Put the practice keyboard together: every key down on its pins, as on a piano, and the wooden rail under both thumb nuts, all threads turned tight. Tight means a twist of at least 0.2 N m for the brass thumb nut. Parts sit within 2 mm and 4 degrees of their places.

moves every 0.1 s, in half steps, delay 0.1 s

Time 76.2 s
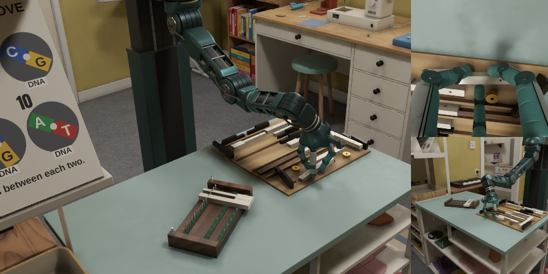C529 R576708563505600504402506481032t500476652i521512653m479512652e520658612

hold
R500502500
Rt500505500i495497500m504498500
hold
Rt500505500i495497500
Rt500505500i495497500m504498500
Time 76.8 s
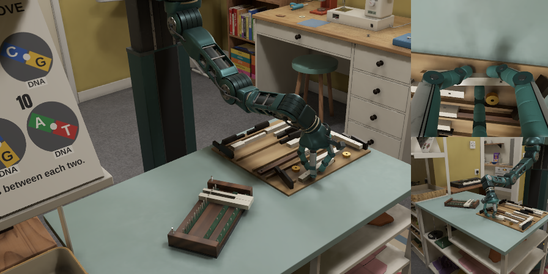C529 R576709563505600504402506481025t500480653i517510653m481511652e520659612

Rt500505500i499500500m499500500
Rt500506500i500500499
Rt500506499
Rt500502499i498499499m502499499
Rt500503498i493496498m508496497
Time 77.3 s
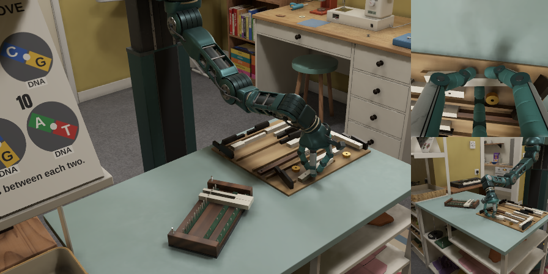C529 R576708563505600504402506481021t500486653i516509652m480512653e520659612

Ri493496497m509495496
hold
Ri496498498m507496497
Rt500503499
Ri497499499
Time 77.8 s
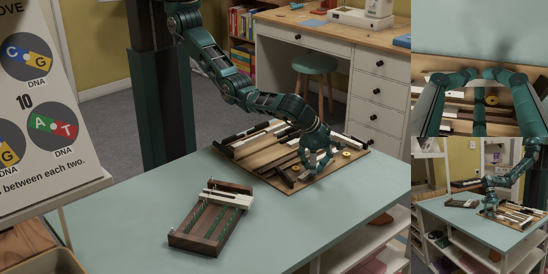C529 R576709563505600504402506481017t500486652i513507651m481511652e520659612

Ri497499499
R500500500
R500494500
R500488500
R500480500i496499499
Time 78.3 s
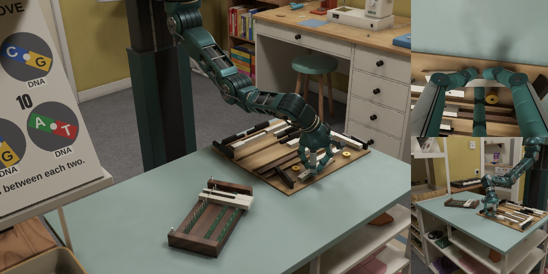C529 R576707563505600504402506481017t500486652i513507652m481511652e520658612

R500474500i496499499
R500466500i496499499
R496458498502502502500i496500498
R487444494502506502500i496500498
R463440486502518502500i496500498
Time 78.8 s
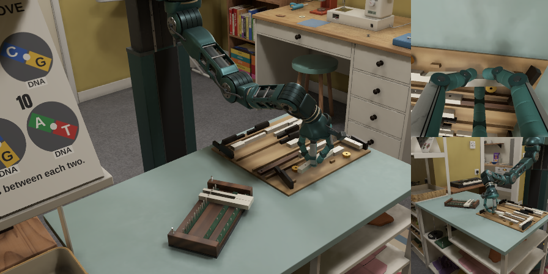C529 R575697562504600504402505482017t500486652i513507652m481511652e521656611

R430448476502532502500i496500499
R401462466502544502500i496500499
R386476460502552504500i496500499
R382488460502556504500t499502499i496500499
R380496460502556504500i496500498
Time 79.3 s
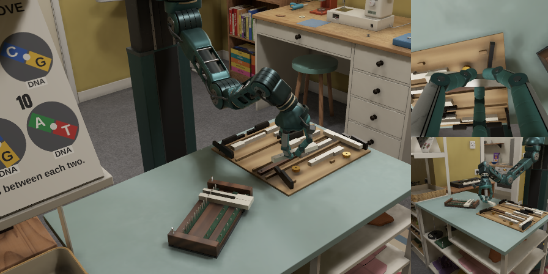C529 R551687554504600504402503521017t500486652i513507652m481511652e508663609

R380500460502556504500i496500498
R380502458503556506500i496500498
R382504458501556506500i496501499
R388504461502552504500i496501499
R397508466500548504500i496501499
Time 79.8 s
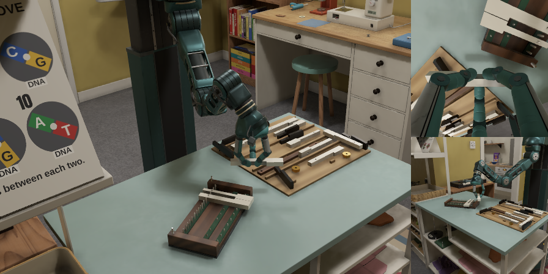C529 R521688544502600504424499565017t500486652i513507652m481511652e494667607

R409514469500542504500i496501499
R432530476500532504500i496501499
R461544485500518502500i496501499
R485548494500508502500i496501499
R496542500i495501499
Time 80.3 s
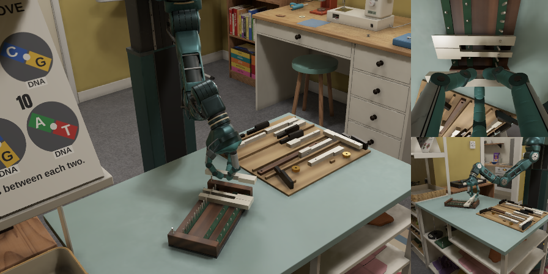C529 R506695538501600504442498581017t500486652i513507652m481511652e488670608

R500530500i495501499
Ri495501498m506495497
Ri496501498m506495497
Ri496501498m506495497
Ri496501499m506495497
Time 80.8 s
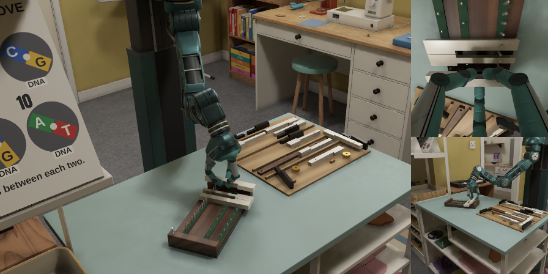C529 R506698538501600504442498581017t500486652i513507651m481511652e488671609

R502504500498500500500i496501499m506495497
R502508500498502500500i496501499m506495497
R502510500498502498500i496501499m506495497
R502510500496502498500i496501499m506495497
R500510500496502500500i496501499m506495497
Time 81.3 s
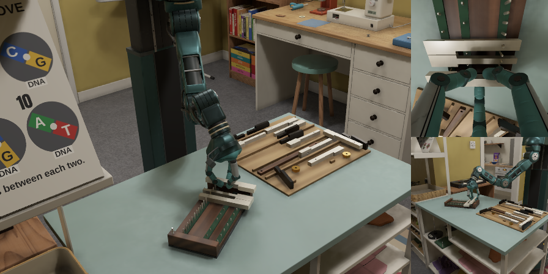C529 R506700538502600502443500582017t500486652i513507652m481511652e487673610

R500508500i496501499m506495497
R500508500i496501499m506495497
R500510500i496501499m506495497
R500512500i496501499m506495497
R500512500i496501499m506495497
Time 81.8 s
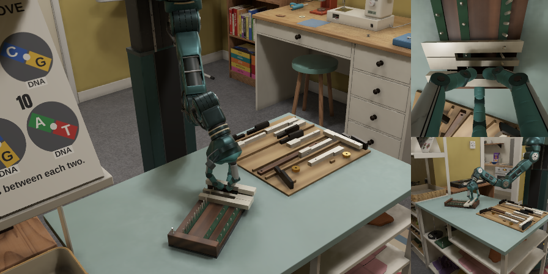C529 R506702538502600501443500582017t500486652i513507652m481511652e487674611

R500510502i496501499m506495497
Ri496501499m506495498
R500506500i496501499m506495498
Ri495501499m506495498
Ri495501499m506495498
R500506500500502500500i495501499m506495498
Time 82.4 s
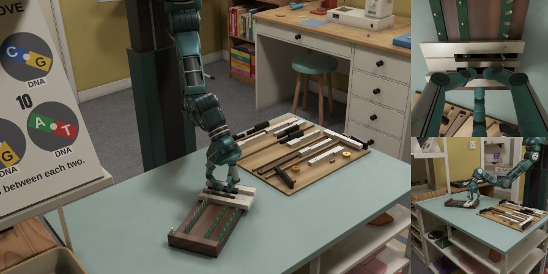C529 R506702538502600501443501582017t500486652i513507652m481511652e487674611

R500508500500504500500i496501498m506495497
R500508500500504500500i496501498m506495497
Ri496501498m506494497
R502506502i496501499m506495498
Ri496501499m506495498
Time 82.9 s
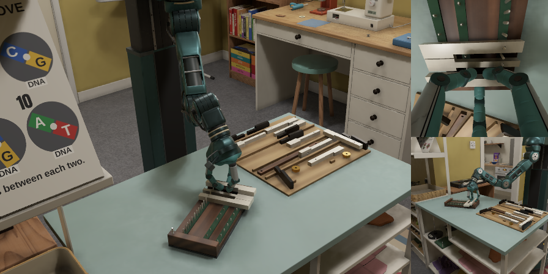C529 R506702538502600501445501583017t500486652i513508651m481511652e488674612

R500506500i496501499m506495498
Ri495500499m506495498
R500506498500502500500i495500499m506495498
Ri495501499m506495498
Ri495501498m506494497
Ri496501498m506494497
Ri496501498m506494497
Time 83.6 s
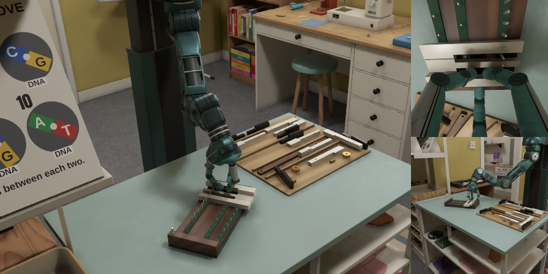C529 R506702538502600501445501584017t500486652i513507651m481511652e488674611

R500506502i496501499m506494498
Ri496501499m506494498
Ri496501499m506494498
Ri495500499m506494498
Ri495500499m506494498
Ri495500498m506494497
R502508502i495501498m506494497
Ri495501498m506494497
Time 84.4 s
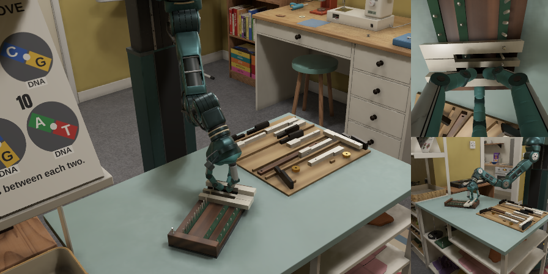C529 R506702538502600500445501584017t500486652i513507652m481511653e488674612

Ri496501499m505494498
Ri495500499m505494498
Ri495500499m505494498
R500506500502502500500i495500498m505494497
Ri495500498m505494498
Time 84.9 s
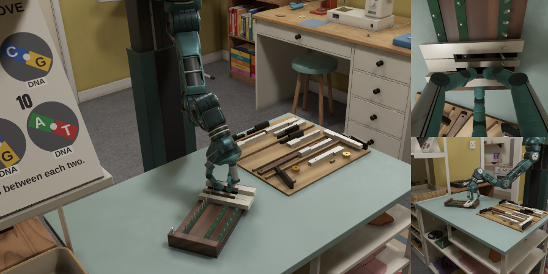C529 R506702538502600501446500584017t500486652i513508652m481511652e488674611

R500508500i495500498m505494498
Ri496501499m505494498
Ri496501499m505494498
Ri496501499m505494498
Ri495501498m505494497
Ri495501498m505494497
Ri495501498m505494497
R502506502i496501499m505494498
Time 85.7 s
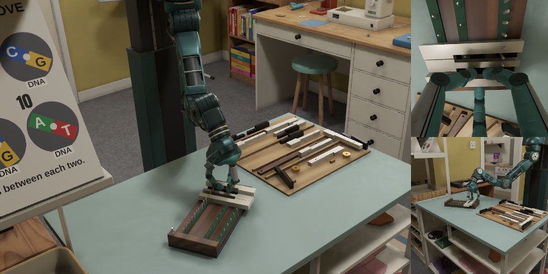C529 R506702538502600501446500584017t500486652i513507652m481511652e488674611

Ri496501499m505494498
Ri496501499m505494498
Ri495501499m505494498
Ri495501499m505494498
Ri495501499m505494498
R502506504500500500500i495500498m505494498
Ri495500498m505494498
Ri495500498m505494498
Ri495500499m505494498
R500506500500502500500i495500499m505494498
R498506498500504500500i495500498m505494498
Ri495500498m505494498
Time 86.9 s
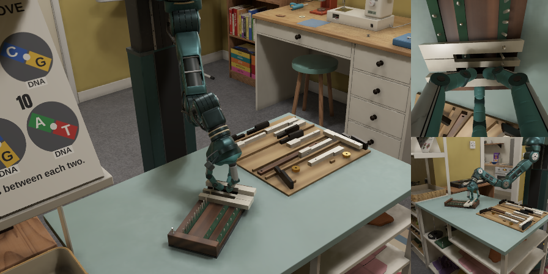C529 R506702538502600501446501584017t500486652i513507652m481511652e488674611

Ri496501498m505494498
R502508502i496501498m505494497
R502508502500498500500i496501498m505494497
Ri496501499m505494498
Ri495500499m505494498
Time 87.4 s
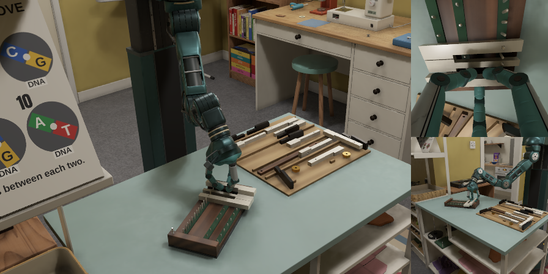C529 R506702538502600501446501584017t500486652i513508651m481511652e488674612

Ri495501499m505494498
Ri495500499m505494498
Rt500501499i498500499m503497499
Rt500499500i500500499m501500500
Ri501501500m499500500
Rt500498500i502501500m498501500
Rt500498500i502501500m498501500
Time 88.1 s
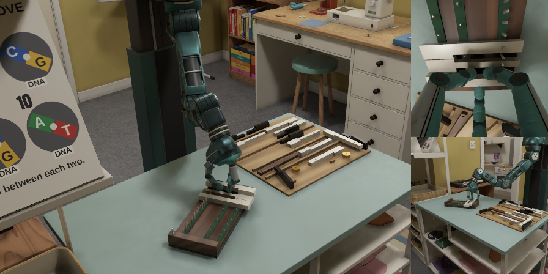C529 R506702538502600501446501584019t500485652i514508652m481511652e488674612

Rt500497500i503502500m497502500
Rt500492500i506504500m494504501
Rt500491500i507504500m492504501
Rt500490501i506504501m492505502
Rt500494501i502501501m493504502
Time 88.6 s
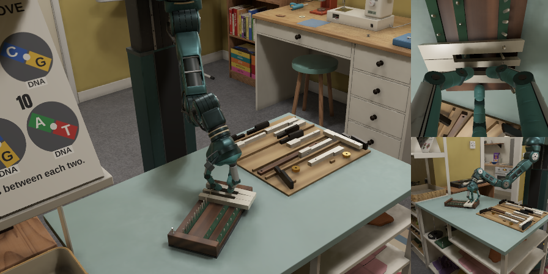C529 R506703538502600501446501584032t500477652i520512652m477513651e488674612

R500502500t500500501m494504502
R500500500t500502500m501499501
R500494500
R500484500m504498500
R500482500m504497500
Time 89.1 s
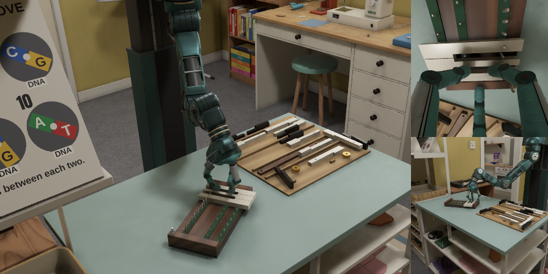C529 R506702538502600501446500584035t500476652i521512653m476514653e488674611

Rt500503499i495497498m504498498
Rt500501500i499500500m501499500
Rm501499500
Rt500499501
R500492500t500498500i502501500
R502472500t500499500
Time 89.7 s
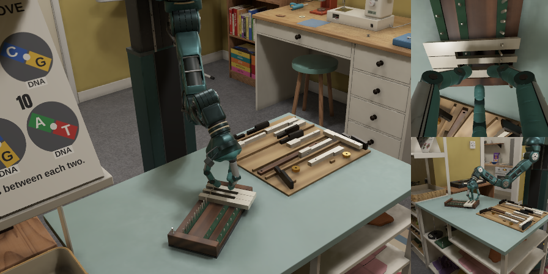C529 R506699538502600501446500584030t500477653i520512652m479512652e488673611

R519462508500494500500t500497500i502501500m498501500
R547468526500482500500i502501500
R579482544500470502500
R604494558500460502500
R617500564500454500500t500502499i498499499m502499499
